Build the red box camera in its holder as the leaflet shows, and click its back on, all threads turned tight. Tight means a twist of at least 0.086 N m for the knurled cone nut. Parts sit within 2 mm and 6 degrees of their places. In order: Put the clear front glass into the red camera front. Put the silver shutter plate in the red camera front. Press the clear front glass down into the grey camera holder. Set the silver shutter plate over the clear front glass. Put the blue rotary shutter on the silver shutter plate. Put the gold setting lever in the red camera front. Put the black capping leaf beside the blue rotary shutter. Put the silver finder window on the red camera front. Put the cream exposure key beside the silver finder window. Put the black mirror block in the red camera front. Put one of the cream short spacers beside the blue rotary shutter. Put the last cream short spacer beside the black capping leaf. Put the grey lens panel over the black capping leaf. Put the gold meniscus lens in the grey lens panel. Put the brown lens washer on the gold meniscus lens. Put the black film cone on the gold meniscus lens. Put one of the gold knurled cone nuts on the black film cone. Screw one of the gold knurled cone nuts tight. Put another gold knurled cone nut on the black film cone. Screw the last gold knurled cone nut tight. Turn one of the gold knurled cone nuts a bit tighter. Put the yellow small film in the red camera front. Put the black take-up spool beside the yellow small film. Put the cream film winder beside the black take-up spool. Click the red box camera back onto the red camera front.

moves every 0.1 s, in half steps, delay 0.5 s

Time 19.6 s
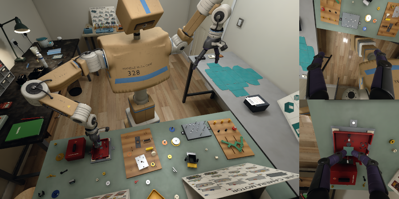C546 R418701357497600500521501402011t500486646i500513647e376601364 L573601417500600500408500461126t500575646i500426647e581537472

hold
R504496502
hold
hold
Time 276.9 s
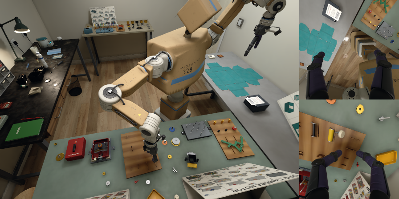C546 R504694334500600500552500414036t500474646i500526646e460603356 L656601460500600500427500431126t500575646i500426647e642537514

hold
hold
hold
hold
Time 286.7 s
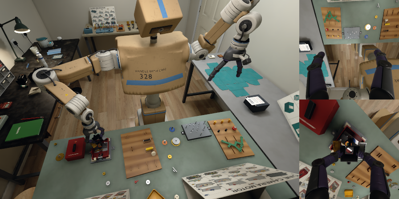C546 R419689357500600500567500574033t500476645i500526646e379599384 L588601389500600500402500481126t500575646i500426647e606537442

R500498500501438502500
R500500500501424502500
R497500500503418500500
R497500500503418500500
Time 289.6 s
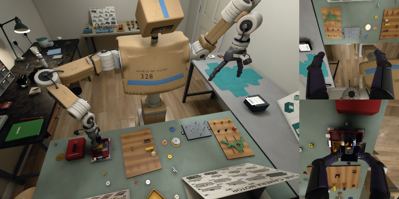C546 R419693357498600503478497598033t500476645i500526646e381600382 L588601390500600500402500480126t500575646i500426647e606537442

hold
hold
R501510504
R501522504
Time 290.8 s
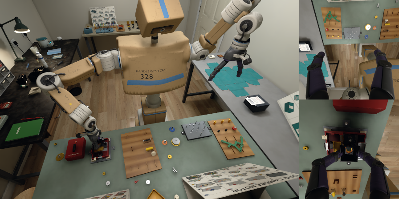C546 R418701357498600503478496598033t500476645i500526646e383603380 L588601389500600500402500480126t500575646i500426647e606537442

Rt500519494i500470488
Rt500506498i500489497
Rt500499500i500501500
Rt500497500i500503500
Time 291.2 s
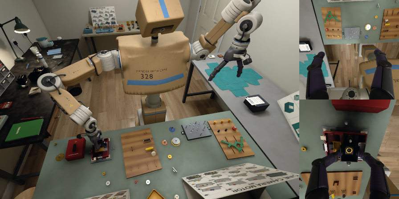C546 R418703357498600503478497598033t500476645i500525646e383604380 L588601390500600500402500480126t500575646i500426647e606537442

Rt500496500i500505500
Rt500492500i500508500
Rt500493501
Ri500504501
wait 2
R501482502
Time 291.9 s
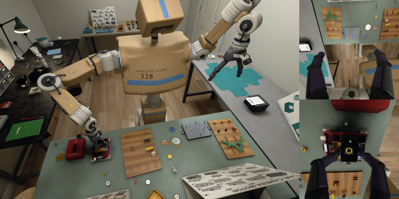C546 R418703357498600503478497598040t500472645i500529646e383604380 L588601390500600500402500480126t500575646i500426647e606537442

R501468502
R501456502
R501454502
R503468503
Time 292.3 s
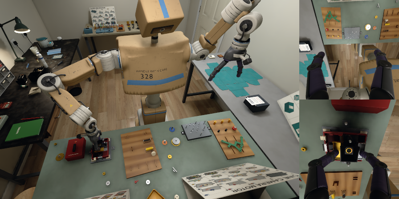C546 R418703357498600503478497598054t500465646i500535647e383604380 L588601390500600500402500480126t500575646i500426647e606537442

R501486502
hold
hold
R509498485500508500500t500506500i500494500
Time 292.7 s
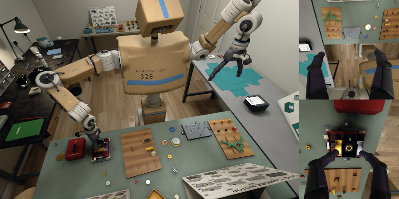C546 R418697357498600503478497598054t500465646i500535647e382602381 L588601390500600500402500480126t500575646i500426647e606537442

R516500463500518500500t500512500i500488500
R526500434497530500500t500512500i500487500
R531502415497538500500t500505500i500495500
R535504401496544498500t500508498i500488497e567500443
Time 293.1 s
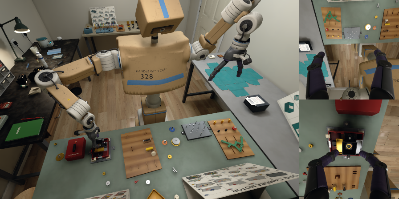C546 R418694357498600503478497598054t500465646i500535647e381601382 L588601389500600500402500480126t500575646i500426647e606537442

R538510399494546499500t500504500i500495500
R535524407496542501500t500509498i500487496
R530538421497538500500t500500501i500501501
R521538441494528499500
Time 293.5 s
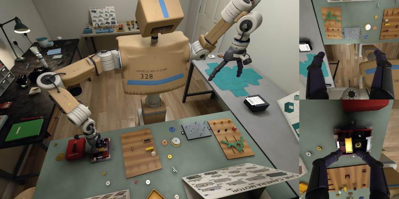C546 R422695347498600503494497600031t500476646i500524647e386601377 L588601390500600500402500480126t500575646i500426647e606537442

R514526463494518499500 L501498504
R506514482
hold
R500498503498500501500
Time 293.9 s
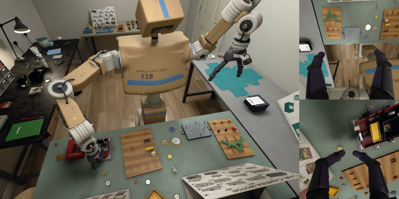C546 R429699326500600502525498597015t500483645i500515645e402603366 L588601389500600500402500480126t500575646i500426647e606537442

hold
R500500503500504500500
R500512503500516500500
R500526503500530500500
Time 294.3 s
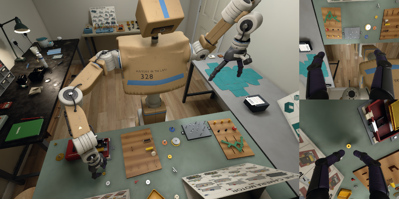C546 R432704318500600501536499593022t500481646i500519647e412608361 L588601390500600500402500480126t500575646i500426647e606537442

R500536503498534501500
R498542501498530501500
R500536503500518500500
R500526503500508500500
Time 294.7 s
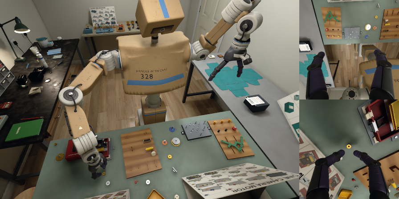C546 R432705318500600500539499592022t500481646i500519647e412609361 L588601390500600500402500480126t500575646i500426647e606537442

R500512503
hold
hold
Rt500505500i500495500
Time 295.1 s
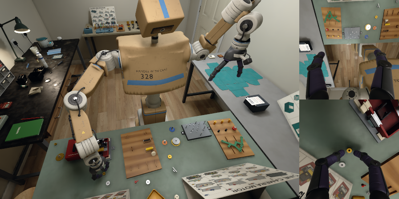C546 R431714318500600501558500581022t500481646i500519647e414614361 L588601390500600500402500480126t500575646i500426647e606537442

hold
Rt500505500i500495500
Rt500505500i500495500
Rt500505500i500495500
Rt500502499i500497499
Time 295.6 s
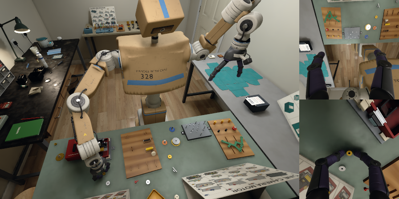C546 R431716318500600500559500580022t500480646i500519647e416617361 L588601390500600500402500480126t500575646i500426647e606537442

Rt500505497i500492496
Ri500491496
Rt500507498i500491497
hold
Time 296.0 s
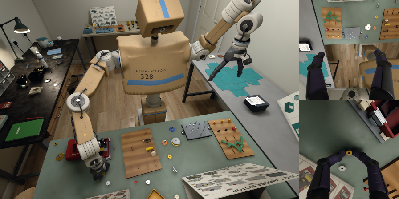C546 R431716318500600500559500580013t500485646i500515647e416617361 L588601390500600500402500480126t500575646i500426647e606537442

Rt500506498
hold
hold
R501494504
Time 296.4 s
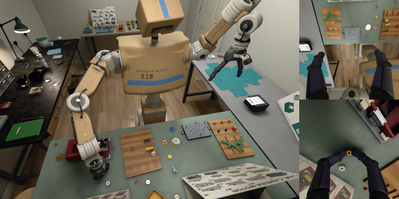C546 R431716318500600500559500580011t500486646i500513646e416617361 L588601390500600500402500480126t500575646i500426647e606537442

R500486503
R500472503
R500462503
R501462504
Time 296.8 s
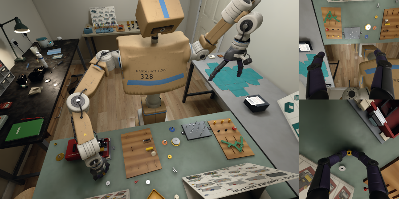C546 R431716318500600500559500580011t500486646i500513647e416617361 L588601390500600500402500480126t500575646i500426647e606537442

R501466504
R500480503
hold
hold
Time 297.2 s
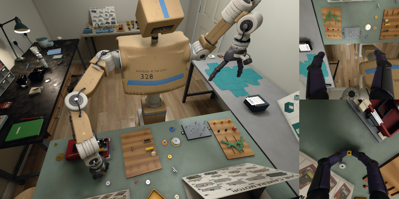C546 R431713318500600500559500581011t500486646i500513647e415616361 L588601390500600500402500480126t500575646i500426647e606537442

R500478513500494500500
R499456527500486500500
R495440551500472500500
R490438576500458500500
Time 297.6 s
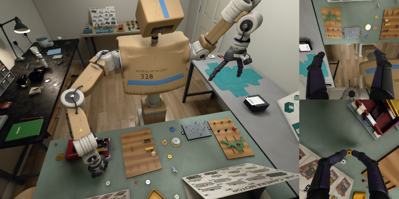C546 R431708318500600500559500580011t500486646i500513647e413612362 L588601390500600500402500480126t500575646i500426647e606537442

R488458598502444499500e427466540
R486484612502434499500
R487496620503430500500
R488498611503436500500
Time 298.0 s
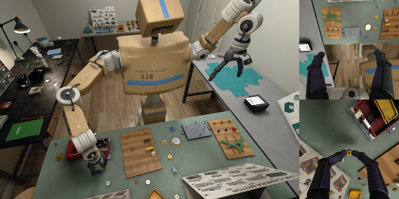C546 R431702321500600500553500585011t500486646i500513647e409609363 L588601389500600500402500480126t500575646i500426647e606537442

R491500590503448500500
R496500561503466500500
R498500533503482500500
hold
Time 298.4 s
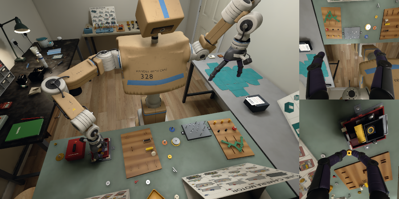C546 R429695342500600499514501599011t500486646i500513647e393602371 L588601390500600500402500480126t500575646i500426647e606537442

R500498503502500499500
R500496503502500499500
hold
R501496502
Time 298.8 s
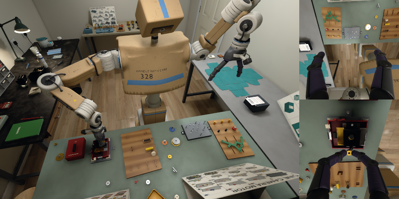C546 R427696358500600499481501598011t500486646i500513647e385603378 L588601390500600500402500480126t500575646i500426647e606537442

R501498502
R503506503
R501512504
R501512504
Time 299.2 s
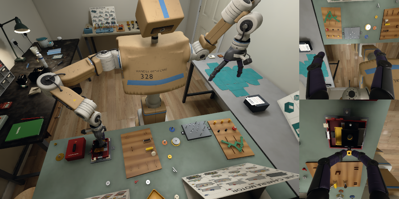C546 R427696359500600500480500598011t500486646i500513647e384603379 L588601390500600500402500480126t500575646i500426647e606537442

R500508503
hold
hold
hold
R503502503
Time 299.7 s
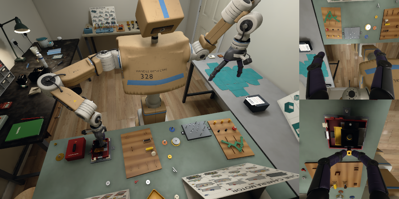C546 R427697359500600501480499598011t500486646i500513647e384604379 L588601390500600500402500480126t500575646i500426647e606537442

R503508503
R501506502
hold
hold
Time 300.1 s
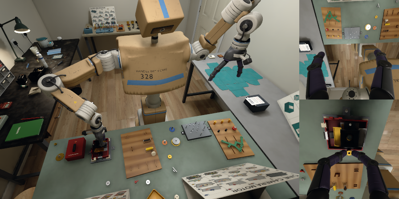C546 R427699359500600501480499598011t500486646i500513647e384604379 L588601390500600500402500480126t500575646i500426647e606537442

Rt500503499i500495498
Rt500501500i500499500
Rt500498500i500502500
Rt500496500i500504500
hold
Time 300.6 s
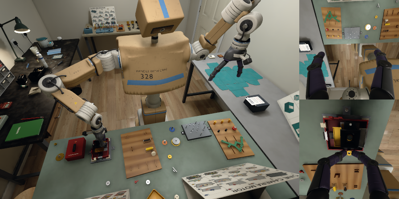C546 R427700359500600500480500598011t500486646i500514647e385605379 L588601390500600500402500480126t500575646i500426647e606537442

hold
Rt500499500
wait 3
R500488503
R500480503
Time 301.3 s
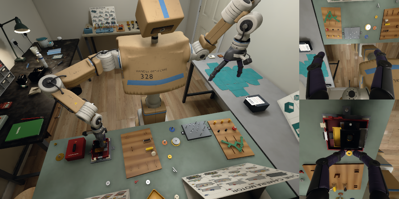C546 R427700359500600501480500598019t500482646i500518647e385605379 L588601390500600500402500480126t500575646i500426647e606537442

R501478502
R501478502
hold
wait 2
R503496503500454500500t500505500i500495500e503490495
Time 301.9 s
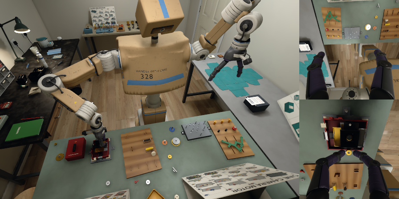C546 R427699359500600501480500598019t500482646i500518647e384604379 L588601390500600500402500480126t500575646i500426647e606537442

R503496503500410500500
R501498502500392500500t500505500i500495500
R501498502500388500500t500505500i500495500
R500498503500388500500t500505500i500495500
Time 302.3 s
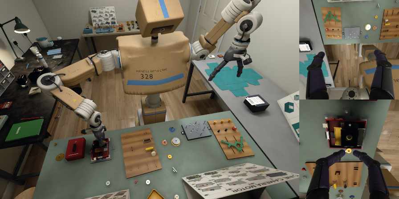C546 R427696359500600500480500598019t500482646i500518647e384603379 L588601390500600500402500480126t500575646i500426647e606537442

R500498503499386498500t500505500i500495500
R500498503499386498500t500505500i500494500e503490497
R500498503500390500500t500501500i500498500
R501496502500388500500t500502499i500497498
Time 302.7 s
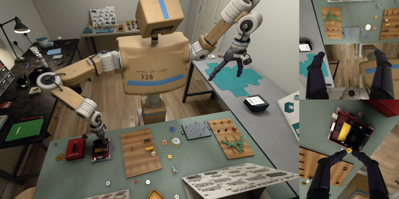C546 R427696359500600501434500575010t500487646i500514647e384602379 L588601390500600500402500480126t500575646i500426647e605538442

R501498502500398500500t500503499i500496498
R501498502500434500500t500503499
hold
hold
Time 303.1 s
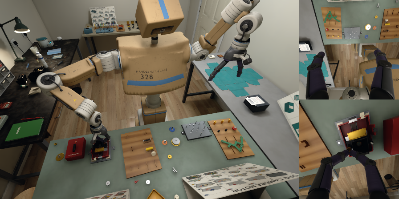C546 R427696359500600500400500504000t500493646i500508647e384601379 L588601390500600500402500480126t500575646i500426647e606537442

hold
R500504503499546498500
R500510503497592500500
R500508503498612501500
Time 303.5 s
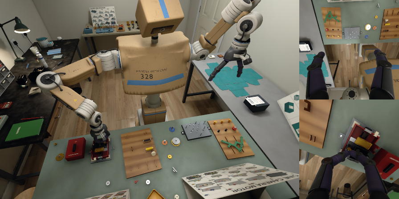C546 R427696359500600500420500440000t500494646i500507647e385601378 L588601390500600500402500480126t500575646i500426647e606537442

R501506504500612500500e506506495
R500506503500614500500
R500506503500614500500
R500506503500612500500
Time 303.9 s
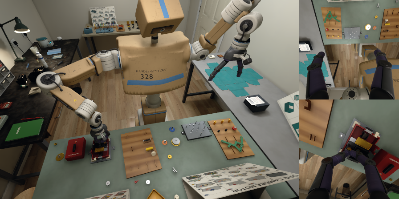C546 R427697359500600500415500447000t500494646i500507647e384601379 L588601390500600500402500480126t500575646i500426647e606537442

R500506503500614500500
R500506503500614500500e503506497
R500506503500614500500
R500506503500614500500
